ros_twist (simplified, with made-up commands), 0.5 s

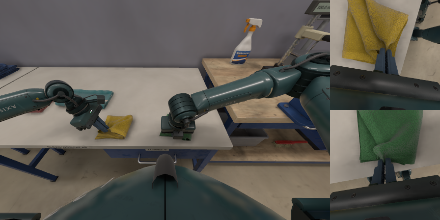R 361 -42 857, 25 0 -97, -1 -100 -1, 5. L 387 263 856, -1 -30 -95, -100 2 0, 3. Base. Head 0 46. Camera 110 0 1257, 70 0 -72, 0 -100 0

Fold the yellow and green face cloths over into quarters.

right_twist: {linear: {x: 0.000, y: 0.006, z: -0.002}, angular: {x: 0.00, y: 0.00, z: 0.00}}
right_gripper: {position: 0.007}
left_twist: {linear: {x: -0.001, y: 0.001, z: -0.001}, angular: {x: 0.00, y: 0.00, z: 0.00}}
left_gripper: {position: 0.000}
cmd_vel: {linear: {x: 0.000, y: 0.000}, angular: {z: 0.000}}
head: {pan: 0.00, tilt: 0.00}
